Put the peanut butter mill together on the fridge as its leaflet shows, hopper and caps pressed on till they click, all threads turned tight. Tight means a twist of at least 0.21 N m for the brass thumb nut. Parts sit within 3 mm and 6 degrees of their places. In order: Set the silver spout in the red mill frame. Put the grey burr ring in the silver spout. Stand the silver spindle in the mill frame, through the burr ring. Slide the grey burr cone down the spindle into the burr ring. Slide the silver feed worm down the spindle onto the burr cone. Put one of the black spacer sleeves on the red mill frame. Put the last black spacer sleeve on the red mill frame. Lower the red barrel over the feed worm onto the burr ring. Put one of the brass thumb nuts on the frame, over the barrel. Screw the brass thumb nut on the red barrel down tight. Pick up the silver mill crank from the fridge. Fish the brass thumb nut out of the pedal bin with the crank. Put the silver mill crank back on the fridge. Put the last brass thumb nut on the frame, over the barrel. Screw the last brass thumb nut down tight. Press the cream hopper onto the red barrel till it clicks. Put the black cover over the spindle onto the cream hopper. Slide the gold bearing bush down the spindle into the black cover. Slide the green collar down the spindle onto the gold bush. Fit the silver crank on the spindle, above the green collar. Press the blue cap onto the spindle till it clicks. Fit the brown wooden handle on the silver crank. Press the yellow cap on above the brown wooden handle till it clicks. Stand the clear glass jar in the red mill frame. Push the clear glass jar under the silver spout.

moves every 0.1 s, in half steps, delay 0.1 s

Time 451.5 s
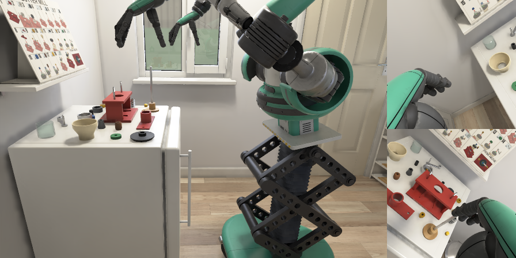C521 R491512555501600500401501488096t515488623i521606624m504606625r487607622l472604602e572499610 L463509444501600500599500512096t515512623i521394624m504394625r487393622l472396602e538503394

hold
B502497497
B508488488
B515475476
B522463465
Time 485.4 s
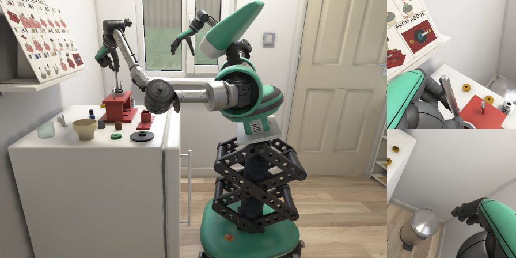C521 R486528629501600500401501517096t515488623i521606624m504606625r487607622l472604602e575522660 L414540539519591538589500454000t516464624i517445626m506454563r490457556l478458551e471552464

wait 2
L502506499
L503514498
L503518498
L503514498
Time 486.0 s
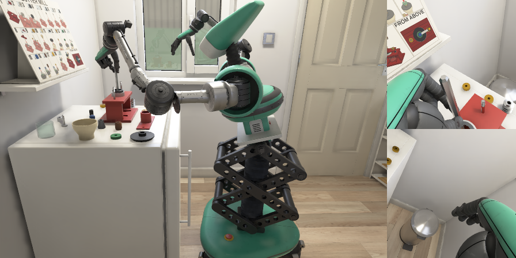C521 R486528629501600500401501517096t515488623i521606624m504606625r487607622l472604602e575522660 L414542538519591538589500454000t516464624i517445626m506454563r490457556l478458551e472554463

L504510499
hold
hold
hold
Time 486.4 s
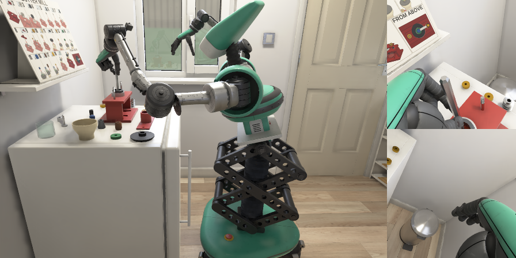C521 R486528629501600500401501517096t515488623i521606624m504606625r487607622l472604602e575522660 L414543538519591538589501454000t516463624i517445625m506454563r490457556l478458551e472555462

Lt503491498i501509497
Lt501497499i500503499
Lt500501500i500499500
Lt500501500i500499500
Lt500502500i500498500
Lt500502500i500498500
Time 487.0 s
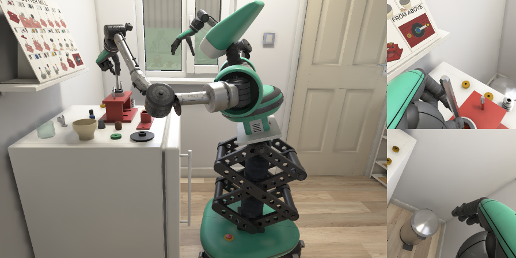C521 R486528629501600500401501517096t515488623i521606624m504606625r487607622l472604602e575522660 L414544538519591538589500454002t517466624i517442626m506454563r490457556l478458551e472555462

L500498500t499506500i499493500m500500502r500501501l500501501
L498496497t499511500i499488500m500502506r500501502
L491490482t499513500i499486500m500501504r500502506l501502505
L483484465t499509500i499490500m500501507r500501504l501501504
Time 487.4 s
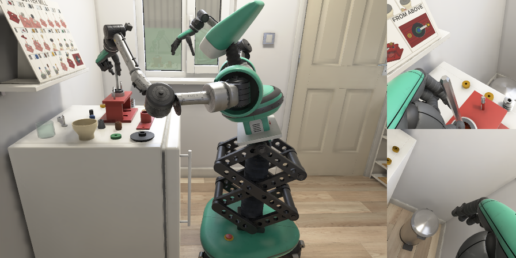C521 R486528629501600500401501517096t515488623i521606624m504606625r487607622l472604602e575522660 L414543537519591538589500454016t516475624i516432626m507456567r490458558l478459552e472554462

L481486457500502500500m500500506r500501507l501501506
L484496457500506500500l500501504
L489520450500514500500m500500503r500501504l500501504
L490544442498520501500
